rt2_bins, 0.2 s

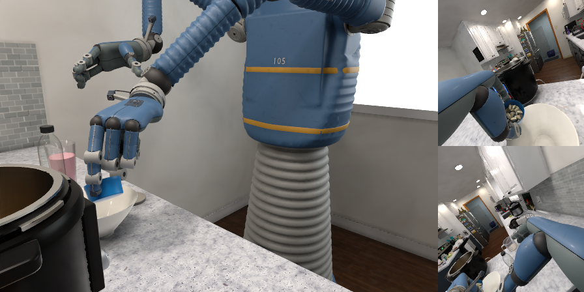R 719 -278 1273, 51 73 -46, 82 -57 2, 154, tips 26 -17 196, 37 167 199, 7 168 200, -22 168 194. L 941 81 1054, 36 15 -92, -72 -58 -38, 44, tips 26 -25 198, 26 -118 200, 11 -72 101, -19 -69 90. Camera 1221 672 1306, -70 -66 -27, -68 73 0

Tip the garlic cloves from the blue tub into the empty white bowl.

0 127 128 128 128 128 128 0 128 128 128 128 128 128 128 128 128 128 128 128 128 128 128 128 128 128 207 128 128 128 128 128 128 128 128 128 128 128 128
